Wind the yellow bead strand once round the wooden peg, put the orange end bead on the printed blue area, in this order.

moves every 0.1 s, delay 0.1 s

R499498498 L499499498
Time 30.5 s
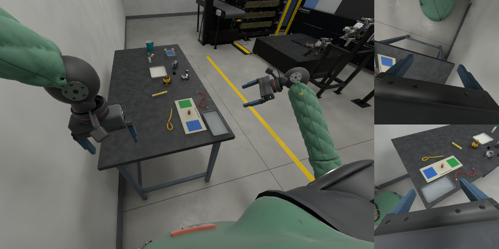C549 R571615398424560525514477596110e643651283 L446594310500600500406500466110e386440259

R496498499500501500500
R491499499499502499497
R480501499498505499500
R469502500496509498493
R459506500495511497500e490504515
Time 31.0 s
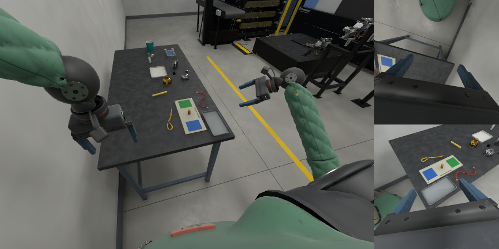C549 R563616398427562529521480596100e642652285 L446594310500600500406500467110e386440259

R451508500495513497490e485506518
R448512500494514497500e481508520
R449513500494514497489e478509522
R450515500494513497500e473512523
R449517500494513497489e467514524
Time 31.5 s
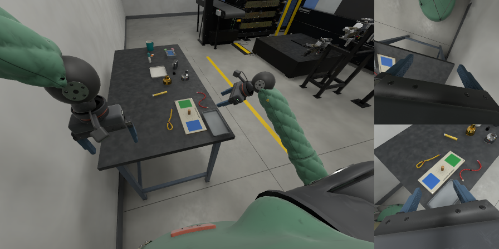C549 R537623399439570538543489590079e632656295 L446594310500600500406500467110e386440259

R452518501495513497500e464515522
R451521500495513497490e460517521
R451522500494513497500e456518519
R453523500494513497492e454517517
R455525500494513497500e453517513 L500499499
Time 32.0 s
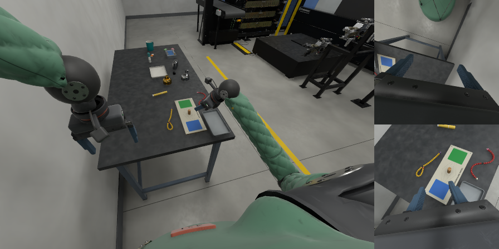C549 R512636400453577543563495578050e612665305 L446594310500600500406500467110e387439259

R455526499494513497495e452517511
R455527500494514497500e454512512
R456529500494514497500e472500521
R458530500494514497500e489487532
R461531500494514496500e494481538
